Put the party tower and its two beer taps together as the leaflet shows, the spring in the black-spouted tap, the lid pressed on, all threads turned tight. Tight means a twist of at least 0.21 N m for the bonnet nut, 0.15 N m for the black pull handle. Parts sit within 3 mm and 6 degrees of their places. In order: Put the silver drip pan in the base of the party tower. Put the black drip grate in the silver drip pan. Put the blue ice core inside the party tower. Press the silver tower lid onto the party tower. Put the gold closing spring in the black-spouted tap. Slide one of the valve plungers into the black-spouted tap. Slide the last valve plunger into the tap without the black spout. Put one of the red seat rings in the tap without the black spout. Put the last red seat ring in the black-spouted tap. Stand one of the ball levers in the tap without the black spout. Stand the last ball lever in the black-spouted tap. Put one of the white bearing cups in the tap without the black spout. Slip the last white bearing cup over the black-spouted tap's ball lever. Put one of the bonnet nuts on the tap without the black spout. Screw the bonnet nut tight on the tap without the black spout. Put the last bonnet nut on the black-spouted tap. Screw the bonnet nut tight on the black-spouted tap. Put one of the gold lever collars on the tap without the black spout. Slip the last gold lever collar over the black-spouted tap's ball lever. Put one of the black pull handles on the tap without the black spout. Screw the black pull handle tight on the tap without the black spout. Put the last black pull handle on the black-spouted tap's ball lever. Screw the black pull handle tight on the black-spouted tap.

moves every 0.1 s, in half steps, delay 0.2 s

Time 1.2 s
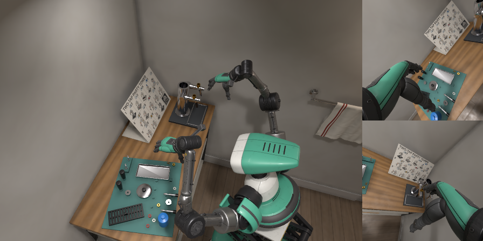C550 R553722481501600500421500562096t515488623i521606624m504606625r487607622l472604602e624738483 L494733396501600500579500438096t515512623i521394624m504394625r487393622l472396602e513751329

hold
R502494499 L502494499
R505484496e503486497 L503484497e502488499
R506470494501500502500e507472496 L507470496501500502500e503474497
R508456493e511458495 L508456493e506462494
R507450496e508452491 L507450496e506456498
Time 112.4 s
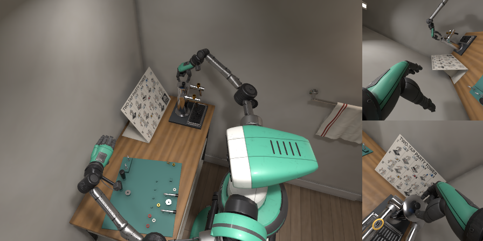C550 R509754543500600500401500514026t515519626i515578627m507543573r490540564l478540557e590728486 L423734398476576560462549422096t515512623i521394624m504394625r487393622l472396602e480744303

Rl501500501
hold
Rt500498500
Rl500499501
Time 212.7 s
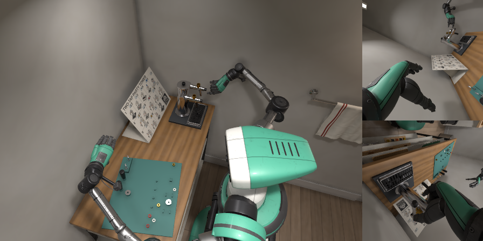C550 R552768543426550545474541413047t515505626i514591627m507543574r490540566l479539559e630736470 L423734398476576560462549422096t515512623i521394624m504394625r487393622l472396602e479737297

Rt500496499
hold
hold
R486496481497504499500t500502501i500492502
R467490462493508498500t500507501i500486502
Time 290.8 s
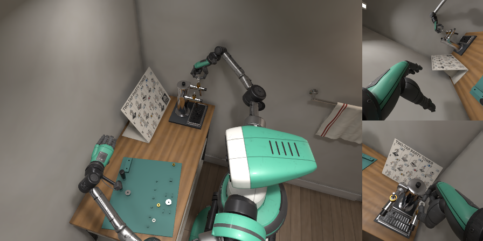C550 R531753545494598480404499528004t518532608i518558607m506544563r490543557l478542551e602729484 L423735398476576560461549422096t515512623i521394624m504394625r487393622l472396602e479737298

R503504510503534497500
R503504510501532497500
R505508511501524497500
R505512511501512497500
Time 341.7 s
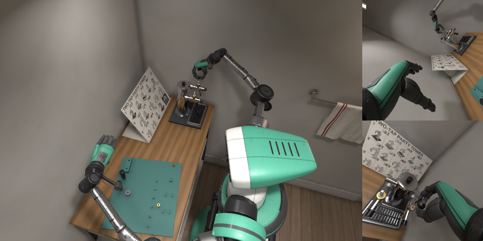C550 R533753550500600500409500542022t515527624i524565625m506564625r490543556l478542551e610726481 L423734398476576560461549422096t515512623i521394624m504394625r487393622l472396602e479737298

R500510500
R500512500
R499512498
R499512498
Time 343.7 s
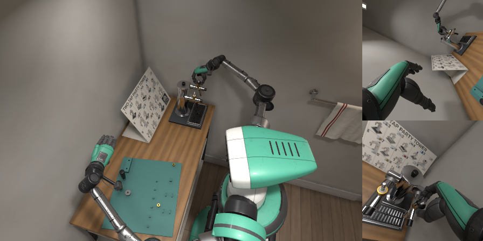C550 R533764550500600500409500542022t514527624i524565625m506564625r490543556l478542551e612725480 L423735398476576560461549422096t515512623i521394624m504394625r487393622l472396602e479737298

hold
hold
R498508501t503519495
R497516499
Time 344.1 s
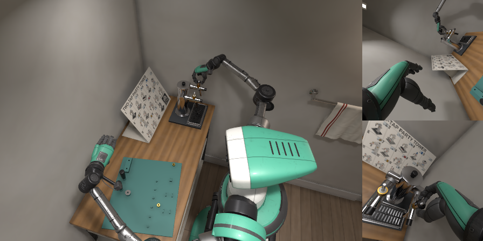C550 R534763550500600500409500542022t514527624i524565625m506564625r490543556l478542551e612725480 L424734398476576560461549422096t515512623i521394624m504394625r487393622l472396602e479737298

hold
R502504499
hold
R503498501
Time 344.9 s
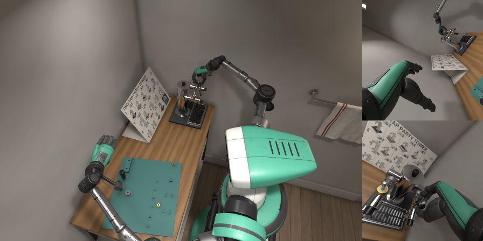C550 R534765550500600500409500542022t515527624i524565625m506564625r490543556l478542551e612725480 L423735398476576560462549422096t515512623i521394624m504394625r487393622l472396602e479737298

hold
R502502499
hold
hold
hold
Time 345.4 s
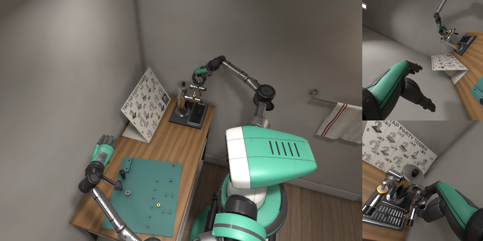C550 R533765550500600500409500542022t516527625i524565625m506564625r490543556l478542551e612725480 L424734398476576560461549422096t515512623i521394624m504394625r487393622l472396602e479737298

R500500500t500510498i499494499m500496499
Rt500499500i500499500m500499500
Ri500501500m500501500
Rt500499500i500502500m500502500
Rt500499500i500502500m500502500
Rt500498500i500503500m500503500
Rt500496500i500504500m500504500
Rt500497500r500500501l500500501
Rt500499500i500501500r500498504l501498503
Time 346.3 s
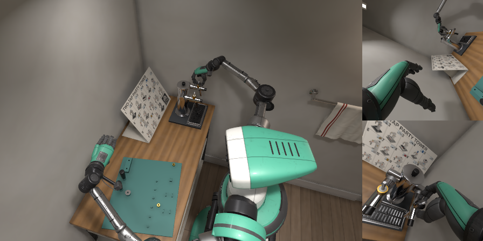C550 R533766550500600500409500542029t516524625i524569626m506567625r490543556l478542551e612725480 L424734398476576560461549422096t515512623i521394624m504394625r487393622l472396602e479737298

Rm500501500r500499503l501497504
R505500490t500501500r500498506l500499504
R510504472r500500504l500500502
R516506476r500500504l500500502
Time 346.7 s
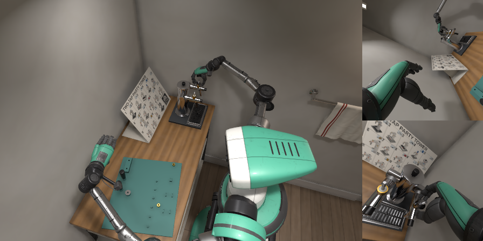C550 R533766550500600500409500542033t515522625i524571626m506570625r490541559l478540554e612725480 L423734398476576560461549422096t515512623i521394624m504394625r487393622l472396602e479737298

R518504505r500500502
R521502529r500500502l500500502
R528502537i499499499m500491498l501500502
R509502535m501493498r500500502
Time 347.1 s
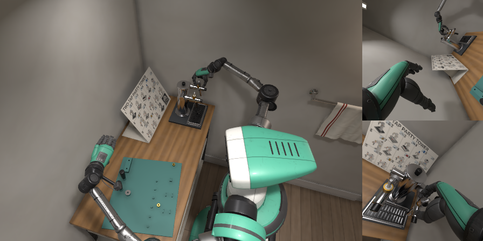C550 R535766548499600500409499542037t516522625i525573626m506576626r490541564l478540557e616723479 L423735398476576560462549422096t515512623i521394624m504394625r487393622l472396602e479737298

R464500534i498491498m500498499r500499501
R442500516i498491499m500501501l500499501
R459502488i500498500m500502501
R478498469i500501501
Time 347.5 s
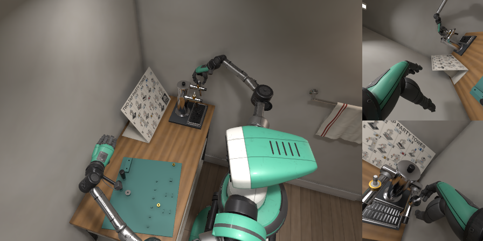C550 R535766554499600500409500542032t516522625i524571625m507568624r490541565l479540559e610727481 L424734398476576560461549422096t515512623i521394624m504394625r487393622l472396602e479737298

R477498461t504505499m500501500
R492498461t508507499
R526498461t511512499
R546498480t508514499
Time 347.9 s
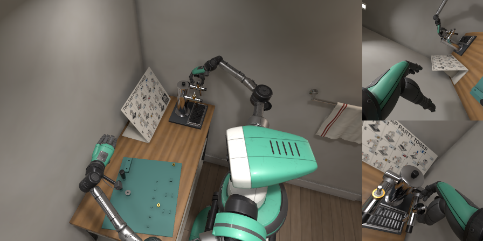C550 R530767551500600500409500542041t507514625i523570626m506570625r490540566l478539559e609727482 L424734399476576560461549422096t515512623i521394624m504394625r487393622l472396602e479737298

R543500512t502504500
R531500534t498499500
R531500539t497497501m500493499
R507500536i499496499m500494498
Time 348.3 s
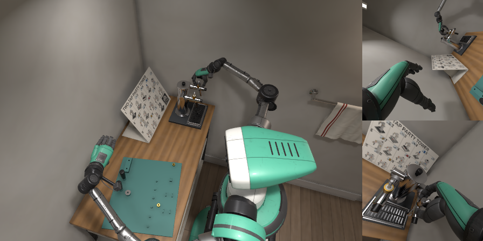C550 R535766548499600500409500542033t518526624i524572626m507576627r490540566l478539559e616723478 L423735398476576560462549422096t515512623i521394624m504394625r487393622l472396602e479737297

R464500532i499491498m500498499
R441500514t500499500i499492498
R459502488i500499500m500501501
R479500471
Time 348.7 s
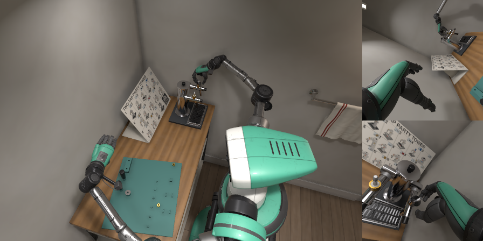C550 R533766555499600500409500542031t515523625i524570625m506569625r490540566l478539559e610726481 L424734398476576560461549422096t515512623i521394624m504394625r487393622l472396602e479737298

R478498463t504505500
R492498461t508507500i500501500
R525498459t511511500
R547498477t510514499
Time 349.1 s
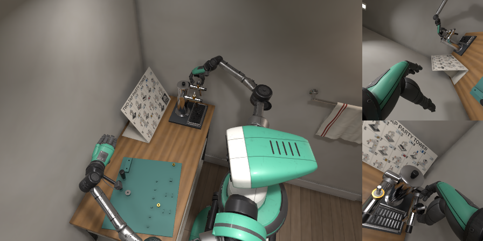C550 R530767551500600500409500542041t507514624i524570625m506570626r490540566l478539559e609727482 L424734399476576560461549422096t515512623i521394624m504394625r487393622l472396602e479737298

R543498512t503505499
R531500534t498499500
R531502539m499493498
R509502535i499496500m499494498
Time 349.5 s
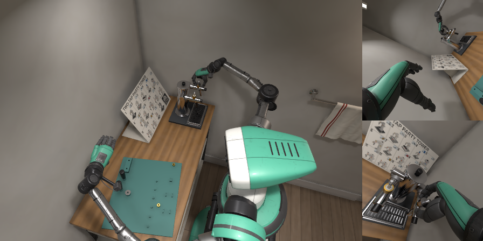C550 R535766548500600500409500542033t518526624i524573625m507576627r490540566l478539559e616723478 L423735398476576560462549422096t515512623i521394624m504394625r487393622l472396602e479737297

R464502532i498492499m500498499
R441500514i499491499m500501500
R457500488i500498500
R479498471i500501500
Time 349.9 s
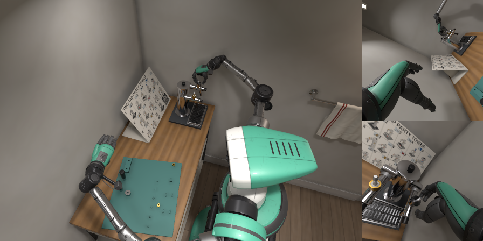C550 R533766555499600500409500542031t515523624i523571625m506569625r490540566l478539559e610726481 L424734398476576560461549422096t515512623i521394624m504394625r487393622l472396602e479737298

R478498463
R491498459t509506500i500501500
R525498459t512511499
R547498477t510514499
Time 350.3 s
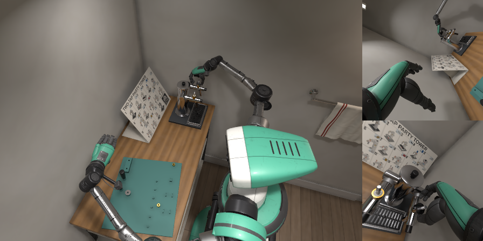C550 R530767551500600500409500542042t507513624i523571625m506571625r490540566l478539559e609727482 L424734399476576560461549422096t515512623i521394624m504394625r487393622l472396602e479737298

R543500512t503505499r500500501
R531500534t498499500
R531502539m500493499
R509502535t497497501m500494499
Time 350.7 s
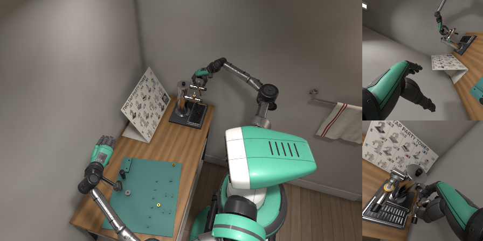C550 R535766548499600500409499542033t518526624i524572626m506576626r490540566l478539559e615722478 L423735398476576560462550422096t515512623i521394624m504394625r487393622l472396602e479737297

R463502530i499492499m500498500
R441500514i499492499m500501500
R459500488i500498500
R479498471i500501500
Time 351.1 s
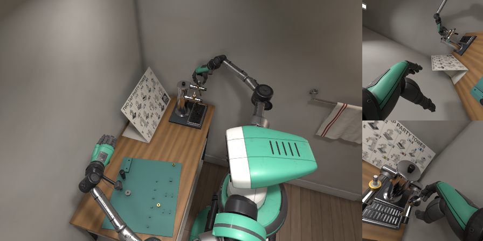C550 R533766555499600500409500542032t515523625i524571625m506569625r490540566l478539559e610726481 L424734398476576560461549422096t515512623i521394624m504394625r487393622l472396602e479737298

R478498463t505505499
R492498461t509506499
R527498458t512511499e552476478
R547498477t510514499e550478478
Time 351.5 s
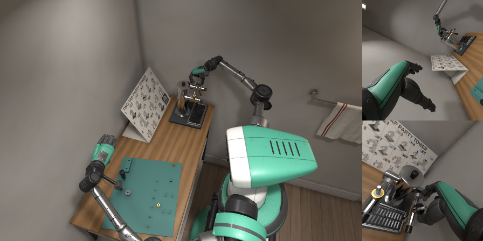C550 R530767551500600500409500542043t507513624i524571625m506571625r490540566l478539559e609726482 L424734399476576560461549422096t515512623i521394624m504394625r487393622l472396602e479737298

R543498510t502505500e520496492
R531500534t498499500
R531502539m499493498
R514502525t497497501i499496500m500494499
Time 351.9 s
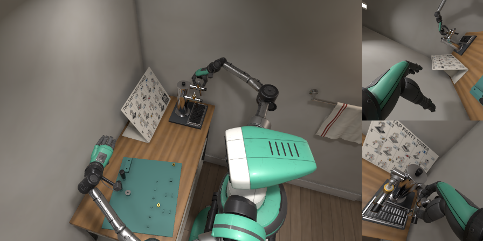C550 R535766548499600500409499542033t518526624i524572625m507576626r490540566l478539559e616723479 L423734398476576560462549422096t515512623i521394624m504394625r487393622l472396602e479737297

R479502500i498491500m500498500
R464500484i498490499m500501500
R475498487i499493499m500501500
R492498496i500499499
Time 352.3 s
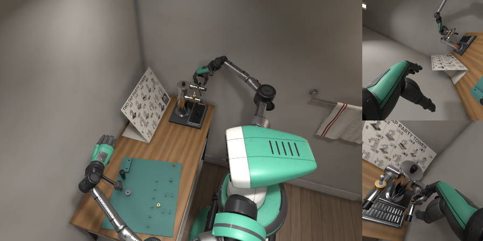C550 R535767551500600500409500542033t515522625i524572626m506570625r490540566l478539559e613725480 L424734399476576560461549422096t515512623i521394624m504394625r487393622l472396602e479737298

Ri501502500
hold
hold
Ri500501500
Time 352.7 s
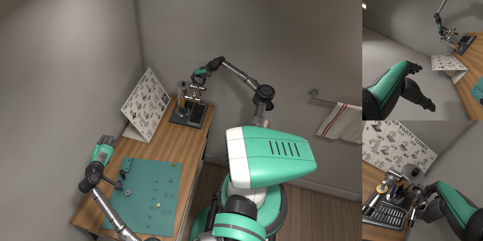C550 R533766550500600500409500542032t515522625i524569625m506571625r490540566l478539559e612725480 L424734398476576560461549422096t515512623i521394624m504394625r487393622l472396602e479737298

R503498489
R512498471
R520500475
R522500504
R523500528m500494499
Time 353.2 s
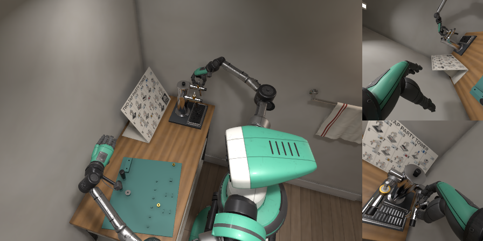C550 R534766548500600500409500542033t515522625i524571625m506571625r490540566l478539559e614724479 L423735398476576560462549422096t515512623i521394624m504394625r487393622l472396602e479737298

R528502537m500492498
R507502537m500492499
R464500534i498491499m500498499
R443500513i498491499m500501500
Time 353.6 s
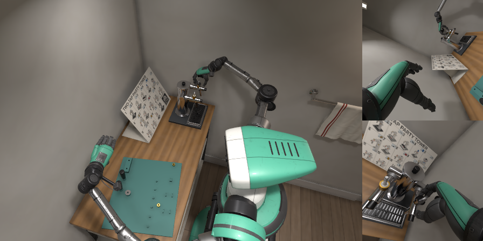C550 R537766551499600500409500542037t515522625i525578626m506572625r490540566l478539559e614724479 L423735398476576560462549422096t515512623i521394624m504394625r487393622l472396602e479737297

R459500488i500498500
R479498471i500501500
R478498463t505505499
R492498461t509506499
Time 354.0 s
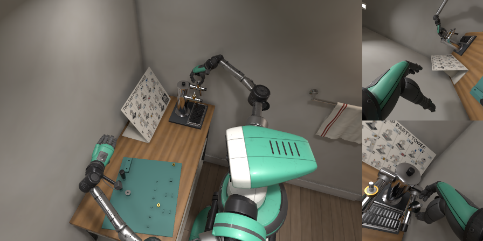C550 R531767554500600500409500542035t511519625i523568625m506570625r490540566l478539559e607728482 L424735399476576560461549422096t515512623i521394624m504394625r487393622l472396602e479737298

R527498458t512511499
R547498477t509514499
R543500512t502505500
R531502534t498500501
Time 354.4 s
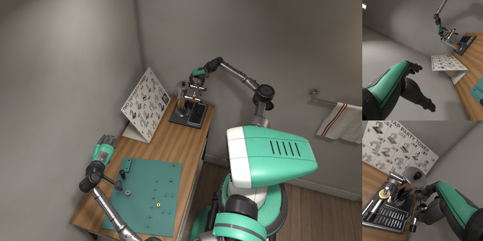C550 R530766548500600500409500542038t513517625i523570625m506571625r490540566l478539559e613724480 L424734399476576560461549422096t515512623i521394624m504394625r487393622l472396602e479737298

R531502541t497497500m499493499
R509502535t498497500m499494499
R464500532i499492500m500498500
R441500514i499492499
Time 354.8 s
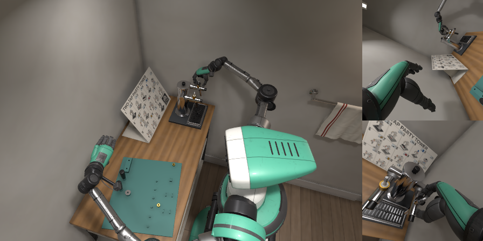C550 R537766551499600500409499542035t516524624i525578626m506572625r490540566l478539559e614724479 L423735398476576560462549422096t515512623i521394624m504394625r487393622l472396602e479737297

R459500488i500498500m500501500
R479498471i500501500m500501500
R478498463t504505500
R492498461t508507500
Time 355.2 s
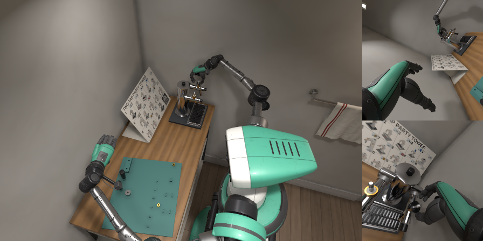C550 R531767555500600500409500542035t513519624i523569625m506570625r490540566l478539559e607728482 L424734399476576560461549422096t515512623i521394624m504394625r487393622l472396602e479737298

R525498459t511512500
R547500477t509514499
R543500512t503505500
R531500534t498499500
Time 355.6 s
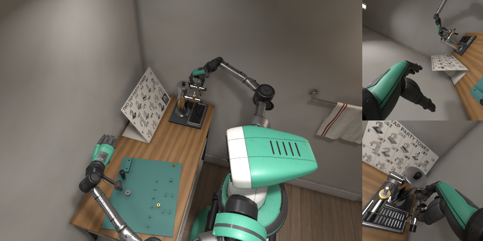C550 R531766547500600500409500542035t515521624i524571625m506571625r490540566l478539559e613724480 L424734398476576560461549422096t515512623i521394624m504394625r487393622l472396602e479737298

R531502539t497497500m500493499
R509502535i499496499m500494499
R464500532i498492499m500498500
R441500514i499492499m500501500
